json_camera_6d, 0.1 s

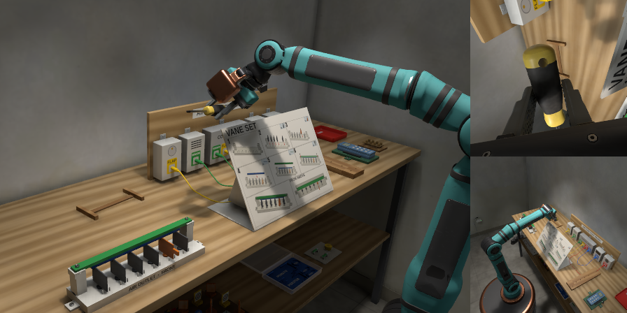R -58 -133 1287, -72 59 36, 57 80 -17, 33. Base. Camera 649, 6 -93 -36
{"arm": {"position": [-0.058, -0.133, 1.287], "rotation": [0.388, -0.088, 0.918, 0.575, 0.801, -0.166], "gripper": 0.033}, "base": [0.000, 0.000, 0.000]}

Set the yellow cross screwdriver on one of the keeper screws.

{"arm": {"position": [-0.100, -0.120, 1.228], "rotation": [0.221, -0.290, 0.931, 0.574, 0.810, 0.116], "gripper": 0.023}, "base": [0.000, 0.000, 0.000]}
